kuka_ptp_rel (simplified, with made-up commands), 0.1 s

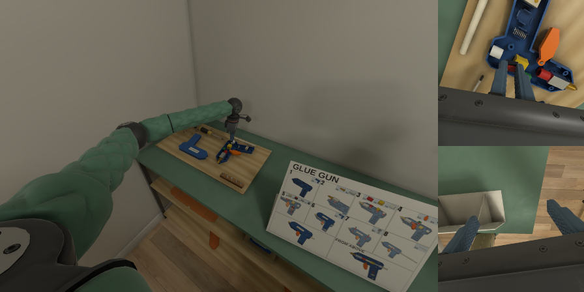R joints 101 81 -89 110 -84 100 -150, 645 -560 1168, 0 0 -100, 0 -100 0, 110. L joints 67 36 -72 81 71 -91 -42, 900 219 879, 0 0 -100, -100 -9 0, 13. Torso joints 712. Base. Head 20 40. Camera 143 26 1480, 71 26 -65, 34 -94 0

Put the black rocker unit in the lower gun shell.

L: PTP_REL {A1 0.71, A2 -1.37, A3 -1.24, A4 -0.35, A5 0.34, A6 0.34, A7 -2.13}
L: GRIP(8.7)
